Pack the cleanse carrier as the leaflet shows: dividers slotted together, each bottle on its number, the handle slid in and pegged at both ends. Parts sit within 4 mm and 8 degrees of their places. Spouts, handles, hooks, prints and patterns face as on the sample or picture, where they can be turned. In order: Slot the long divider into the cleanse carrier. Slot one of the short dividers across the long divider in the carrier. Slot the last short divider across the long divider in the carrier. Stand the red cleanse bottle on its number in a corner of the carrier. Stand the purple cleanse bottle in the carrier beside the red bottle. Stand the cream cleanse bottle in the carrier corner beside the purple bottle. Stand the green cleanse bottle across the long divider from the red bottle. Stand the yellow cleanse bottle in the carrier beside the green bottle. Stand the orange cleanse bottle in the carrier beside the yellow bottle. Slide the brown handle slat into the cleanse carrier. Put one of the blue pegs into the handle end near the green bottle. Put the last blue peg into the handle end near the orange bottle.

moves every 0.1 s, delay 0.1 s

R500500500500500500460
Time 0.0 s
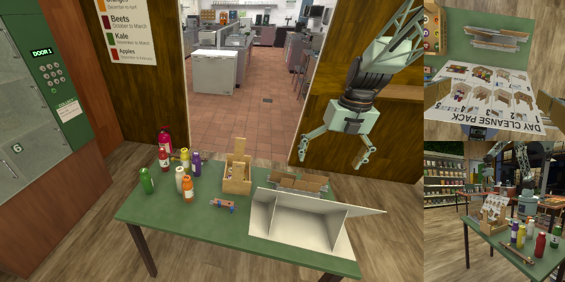C535 R611623387500600500597500476176e581464302

R500501501500498500460
R500504503500496500460
R501508506500492500460
R502512509500487500460
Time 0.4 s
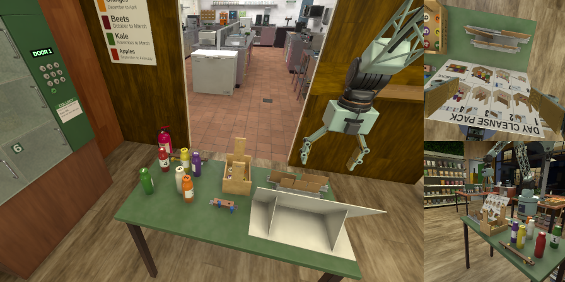C535 R611624388500600500598500481145e581464302

R503514511500483500460
R503516512500482500460
R503516513501481500460
R503516513501481500460
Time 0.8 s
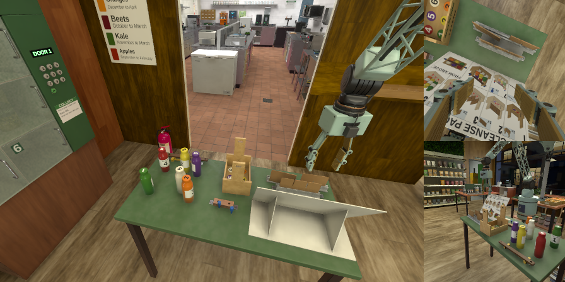C535 R612631393500600499600500506087e583468309

R503516513501481500460
R503516513501482500470
R503515512501482499500
R503515512501481499500
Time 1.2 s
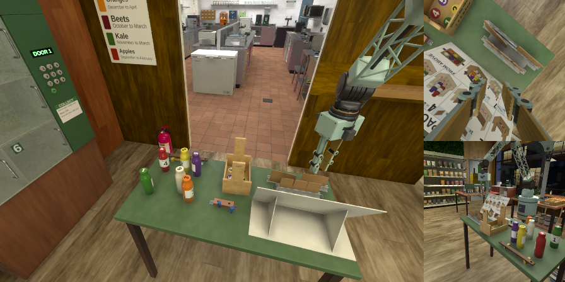C535 R613638399499600500594501534036e585473316

R503516512501481500500
R504517513501482500500
R503516513500482500500
R503515513500482500500
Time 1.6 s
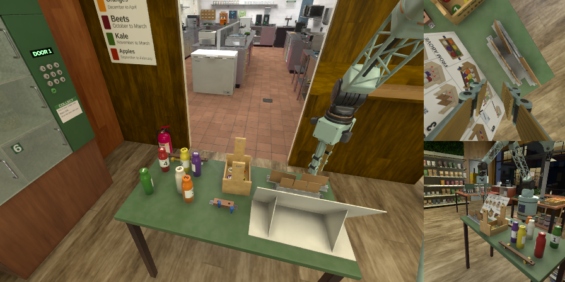C535 R615645404500600499581501559035e587478323

R503516512501482500500
R503516512501481500500
R503516512501481499500
R503516513501482499500
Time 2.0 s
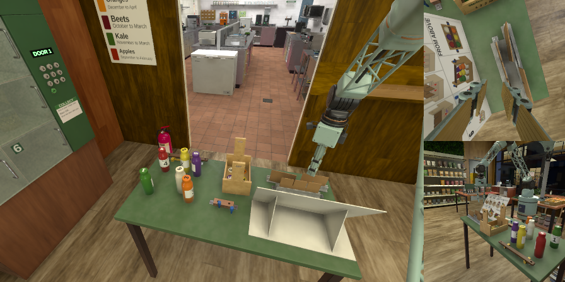C535 R616651410499600499561501580035e589484330

R503515513501482500500
R503516512501482500500
R503515511501483500500
R502512509501486500500
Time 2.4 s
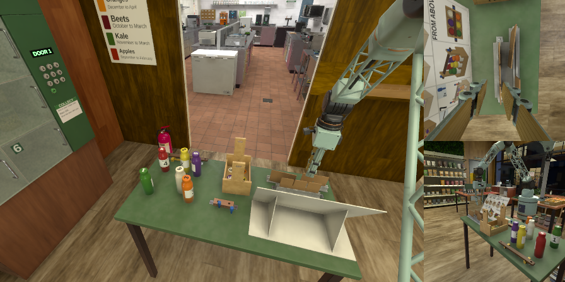C535 R617658415500600499536501593035e591490336

R502508507501490500500
R501505505501494500500
R501502502501497500500
hold
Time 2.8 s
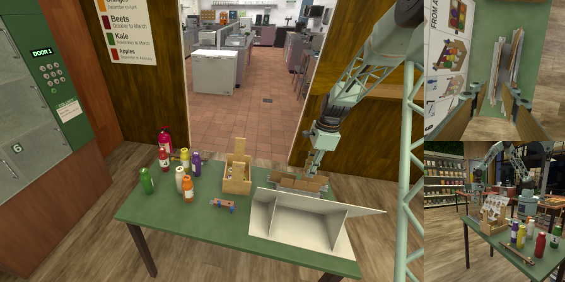C535 R618662418500600499523501597035e592494339

R500500500
hold
R500501500500500499491
R500505500
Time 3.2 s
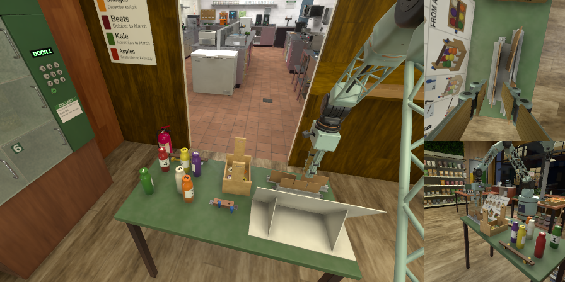C535 R618662418500600500523500597035e592494339

R499512501
R499523502
R498532502
R499535502
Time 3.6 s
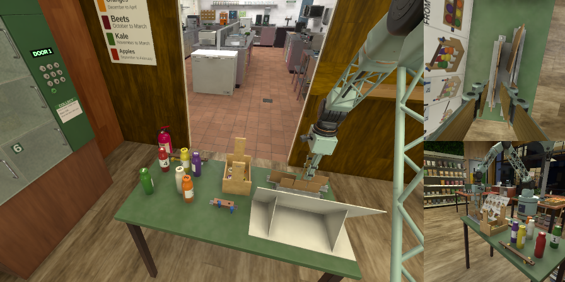C535 R618669418500600499523501597026e592497342

R499532501
R500524501
R500516500
R500508499
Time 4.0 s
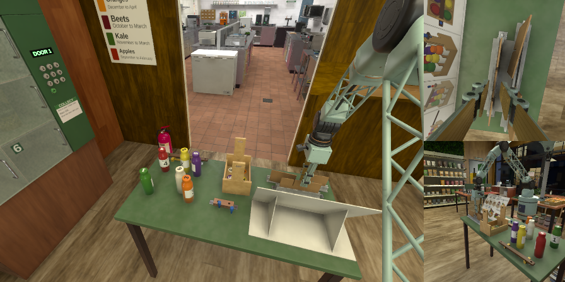C535 R617681419500600499523501597026e594505349

R500503499
hold
R500500500501500500474
hold
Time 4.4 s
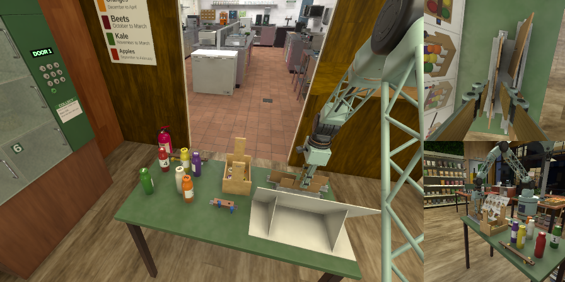C535 R617683419500600500523500597026e594506350

R500500500
hold
hold
hold
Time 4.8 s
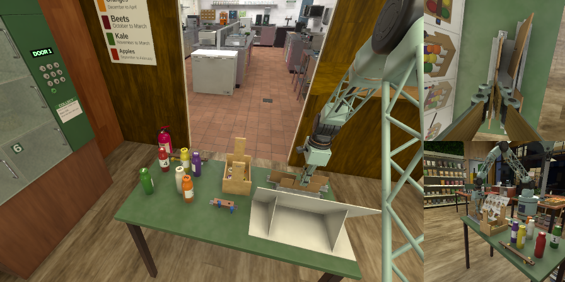C535 R617683419500600500523500597002e594505349

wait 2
R500493500
R499483500500501500500
R497469501500505500500
R492460503499510500500
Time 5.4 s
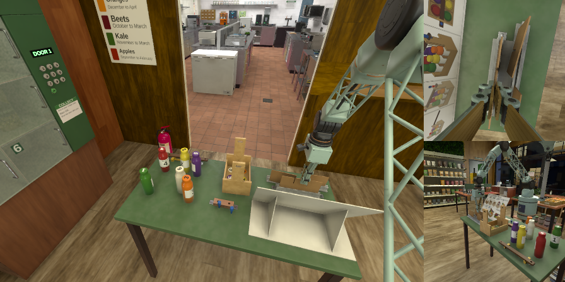C535 R617678419501600501525499597002e594503348

R479459505499514501500
R466463509499517501500
R457468512499519500500
R454470513499518500500
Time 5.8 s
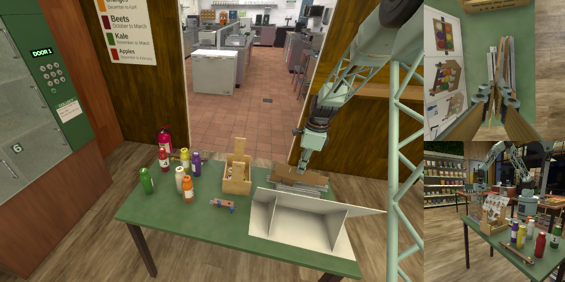C535 R607661422500600501546499589002e587494341

R454472513499518501500
R454471512500518501500
R454471512500518501500
R454471513500518502500
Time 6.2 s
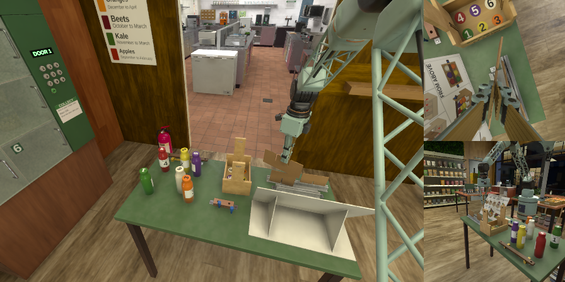C535 R587648427502600500568499573002e573488338

R454471513500518502500
R454472513500518502500
R454471513500518501500
R455472513500518501500
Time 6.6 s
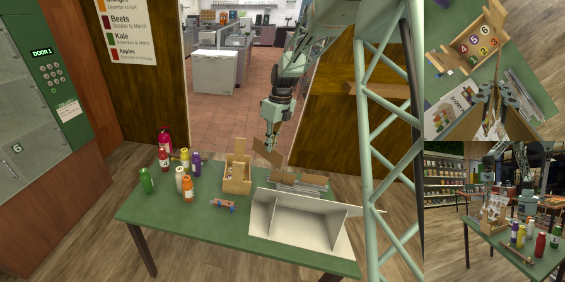C535 R567635432501600500586499551002e562484336

R454472512500518501500
R454472512500518501500
R457474512500518501500
R461479511500517501500
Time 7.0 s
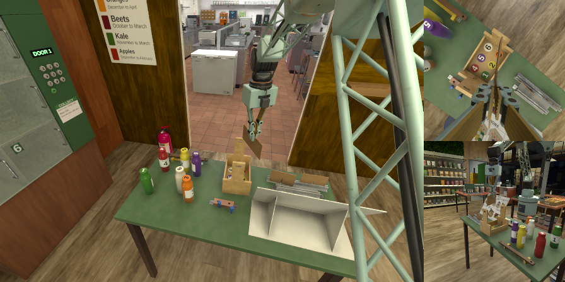C535 R547623437501600500597499526002e551483334

R471493508500514502500
R482506505500512502500
R493513503500509502500
R498511501500506501500
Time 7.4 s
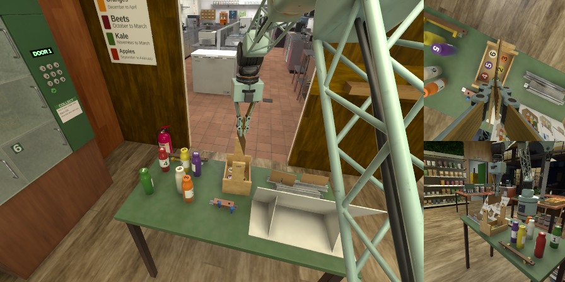C535 R536620440501600499600499507002e545484335

R500506500
hold
R500500500
hold
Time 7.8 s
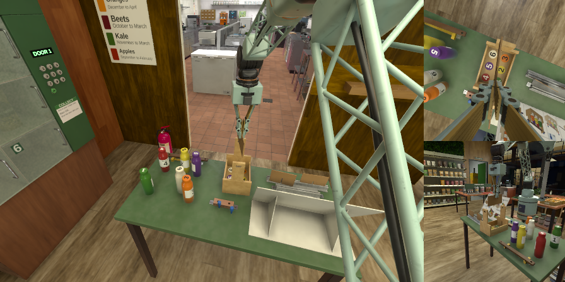C535 R535623441500600499600500501002e545485336

R500502500
R500507500501501500500
R500515500501502500500
R500529500500504500500
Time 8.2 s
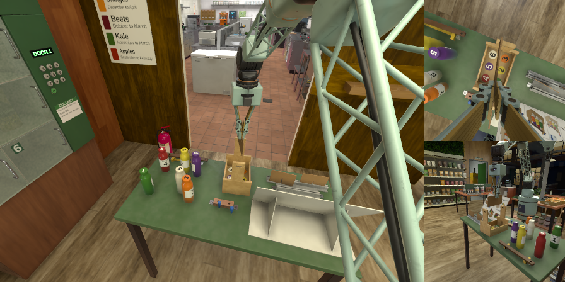C535 R535625441500600500600500500002e545485337

R500542500500505500500
R500550500500506500500
R500550499501507500500
R501548500501507500500
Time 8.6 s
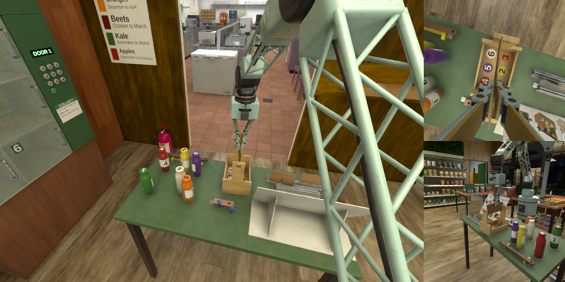C535 R535644441500600499600500492002e544492343

R501544500501506500500
R500535500501504500500
R500527500501502500500
R500521500501501500500
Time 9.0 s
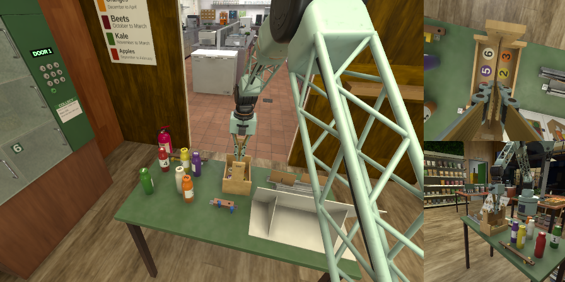C535 R535660440500600499599500485002e544500351

R500520499
R500519499
R500519500
R500519501
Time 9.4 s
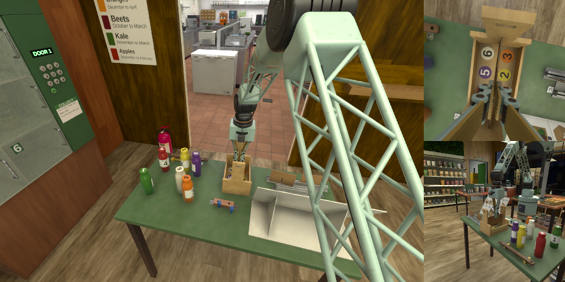C535 R535670440500600500599500484002e543504354

R500519500
R500519500
R500518500
R500516500
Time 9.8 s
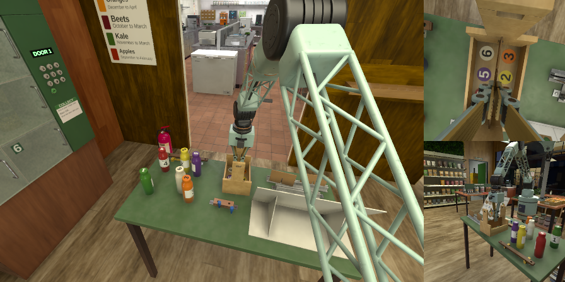C535 R535678441500600500599500484002e543509358

R500511500
R500505500
hold
R500501500
hold
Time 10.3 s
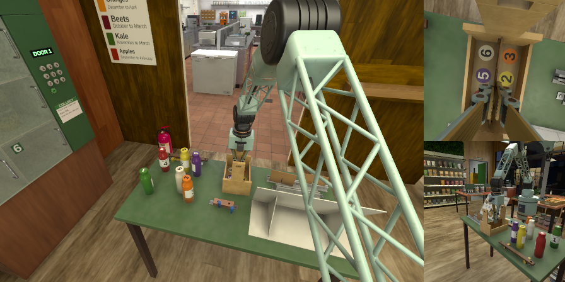C535 R535682441500600500599500484002e543512360

R500501500
hold
R500500500
hold
hold
hold
R500500500500500500510
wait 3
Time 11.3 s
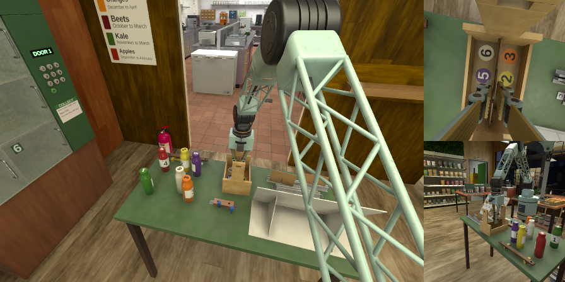C535 R535682441500600500599500484015e543512360

R500499500500499500510
R500495500500497500500
R500488500500494500500
R500479500500489500500
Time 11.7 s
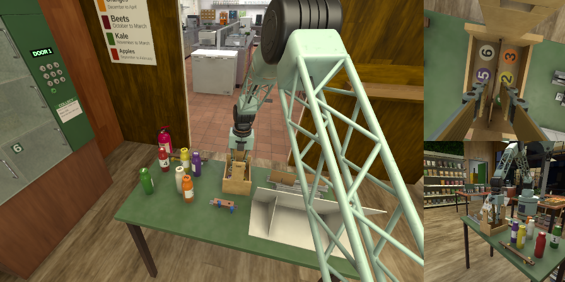C535 R535681440500600500599500487026e543511360

R501474500500485500500
R505475499500483500500
R511480499500482500500
R519487499499482500500
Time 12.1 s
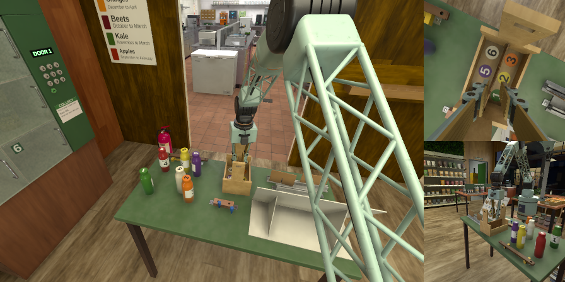C535 R537670440500600501599500510026e544505355

R525494499499482500500
R529499498500482500500
R532500497500482500500
R533502497500482500500
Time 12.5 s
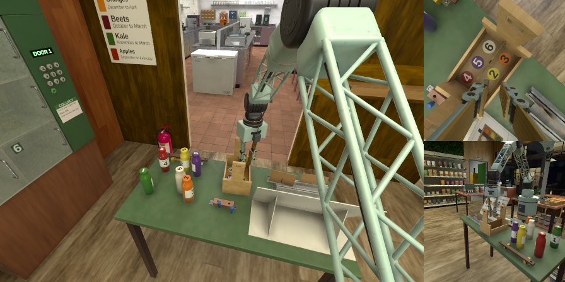C535 R548668440500600500593500537026e550503354

R533502498500482500500
R532501498500482499500
R533501498500482499500
R532501497500482499500
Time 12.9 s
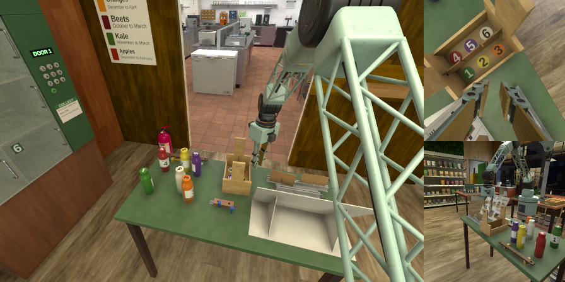C535 R562669439499600500579500561026e559503353

R533502498500482499500
R532502498500482499500
R533502498500483499500
R532501497500483499500
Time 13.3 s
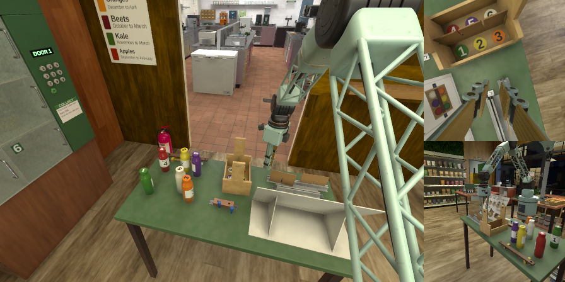C535 R576670438499600500559500580026e567503353

R530500498500484499500
R525501498500486499500
R519501498500489499500
R512501499500493499500
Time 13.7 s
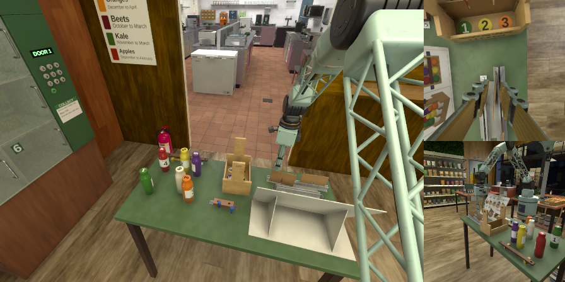C535 R588670437499600500540500592026e574504353

R507500500500496499500
R503500500
hold
hold
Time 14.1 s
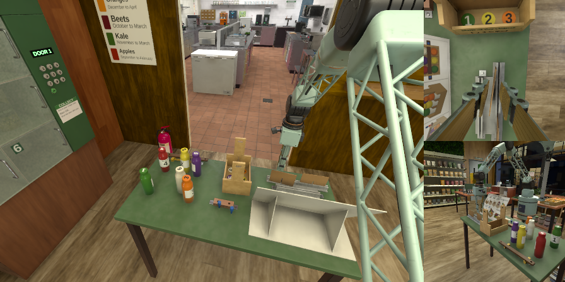C535 R591670437500600500534500594026e577504353

R500508500
R500516500
R500524500
R500526499
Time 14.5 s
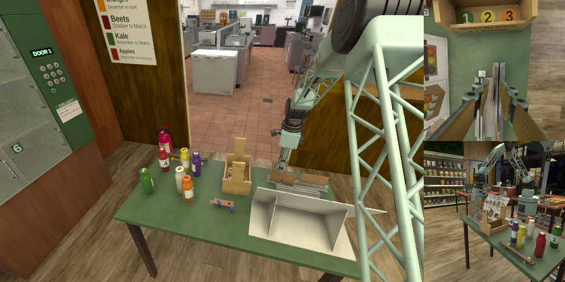C535 R591674437500600500535500594026e577506354

R500522499
R500514500
R500506500
hold
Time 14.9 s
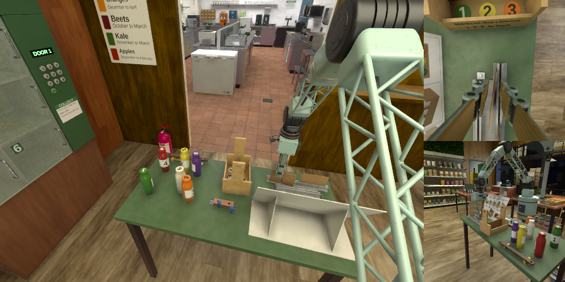C535 R591682436500600500535500594026e577511358

hold
R500499500500500500474
R500500500
hold
hold
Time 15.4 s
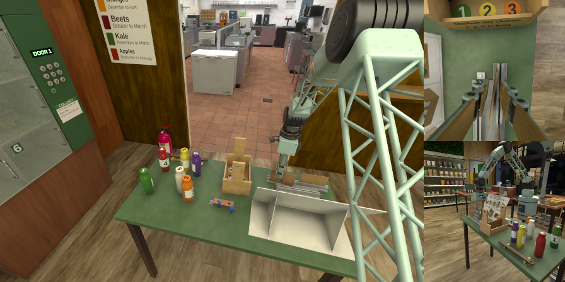C535 R591683436500600500535500594026e577511358

hold
hold
hold
hold
R500493501
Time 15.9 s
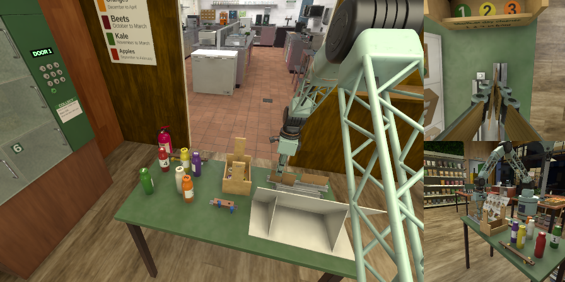C535 R591683436500600500535500594002e577511358

R498485501500499500500
R490477500500497500500
R479475499500497500500
R465475500500497500500
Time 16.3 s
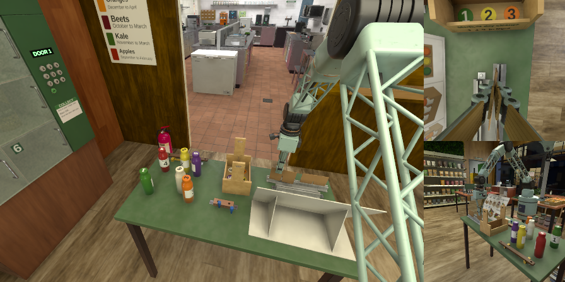C535 R590678437500600500534500594002e576508356

R454477500499496500500
R449480500499496500500
R449479500499496501500
R449479500499496501500
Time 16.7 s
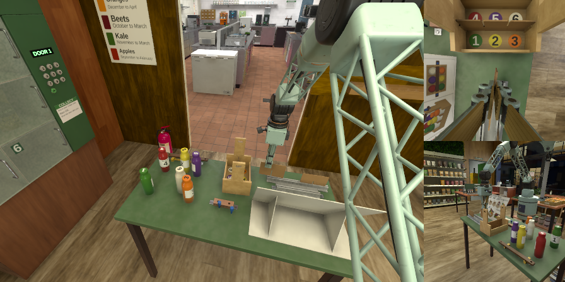C535 R572667436501600500528499596002e564501351

R449479500499496501500
R449478500500496501500
R451479500500496502500
R454480500499496502500
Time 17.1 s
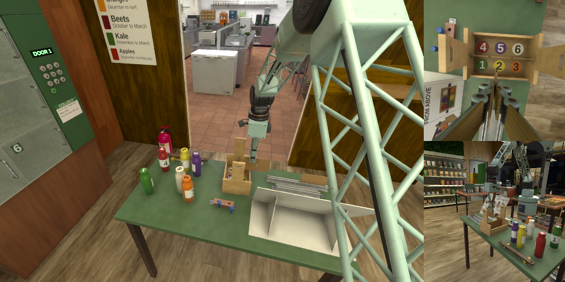C535 R549658436502600500522499598002e551496347

R459483501499496501500
R468488501
R477494500500498501500
R489505500
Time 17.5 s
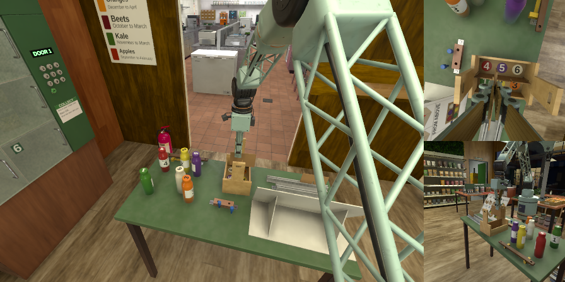C535 R533650436501600500517500599002e541493344

R496514500
R500517501
R500514500
hold
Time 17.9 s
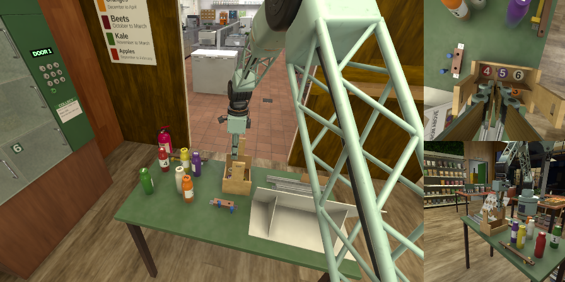C535 R528654436500600499516500599002e540495346

R500502500
hold
hold
R500506500
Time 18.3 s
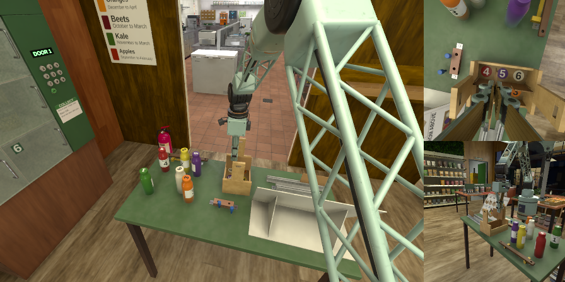C535 R528656436500600500516500599002e540496347

R500512499
R500517500
R500517500
R500517500
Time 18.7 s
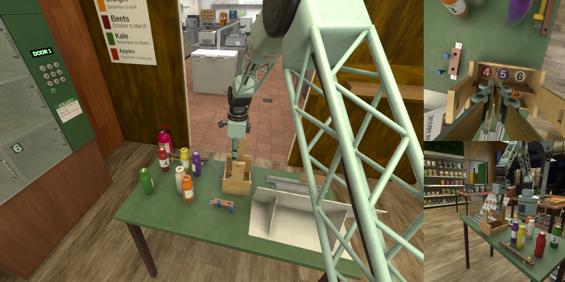C535 R528660436500600500516500599002e539498349

R500516500
R500516500
R500518500
R500519500
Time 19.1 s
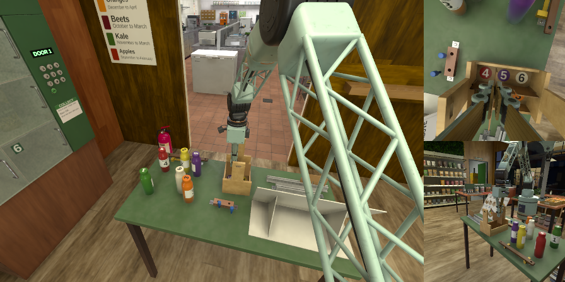C535 R528666436501600500516500599002e539502352

R500518500
R500518500
R500518500
R500519500
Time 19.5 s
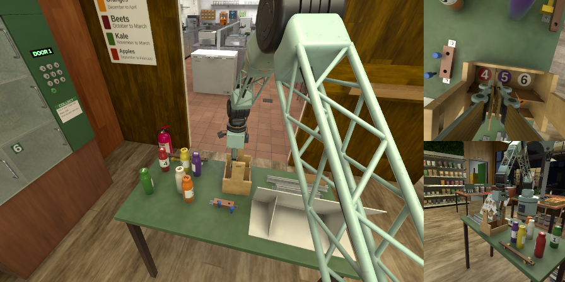C535 R528674436501600500516500599002e538506355

R500517500
R500515500
R500512500
hold
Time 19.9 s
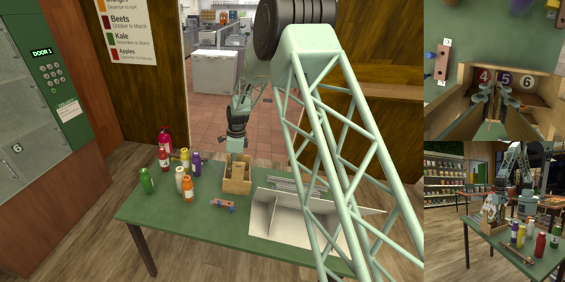C535 R528681436501600500516500599002e538510358

hold
R500500500
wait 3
R500500500500500500510
hold
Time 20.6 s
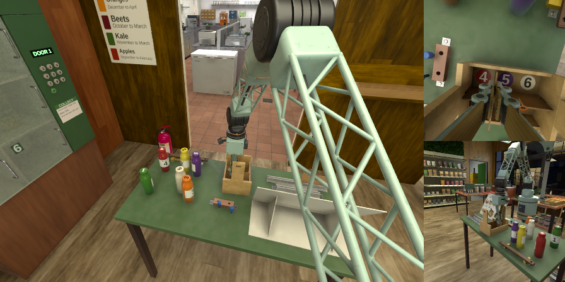C535 R528682436501600500516500599002e538510358

hold
hold
hold
R500495500
R500487500500500501500
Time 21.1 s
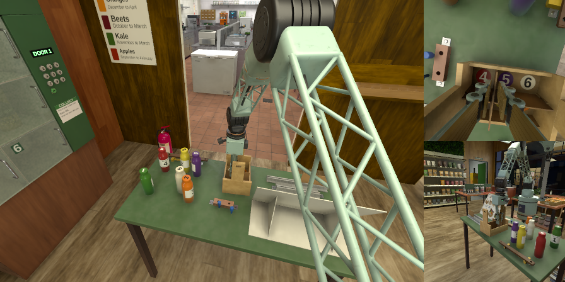C535 R528682436501600500516500599016e538510358

R501472500
R502460500
R512459499
R527468498499501500510
